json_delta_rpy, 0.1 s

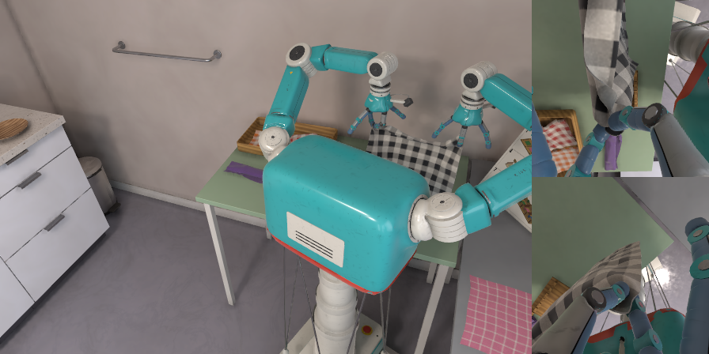R 386 -178 361, 3 3 -100, -97 -24 -4, 0, tips 0 2 122, 76 0 122, 0 9 128, -75 0 122. L 308 64 363, -1 0 -100, -49 -87 0, 0, tips 0 -5 113, 99 0 106, 0 -17 119, -96 0 108. Base. Camera -736 -462 1095, 55 56 -62, 66 -75 -9

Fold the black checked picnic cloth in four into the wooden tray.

{"right": {"position": {"x": -1.9, "y": 0.4, "z": -7.9}}, "left": {"position": {"x": -2.1, "y": 1.0, "z": -8.7}, "rotation": {"roll": 0.2, "pitch": 0.0, "yaw": -1.5}}}
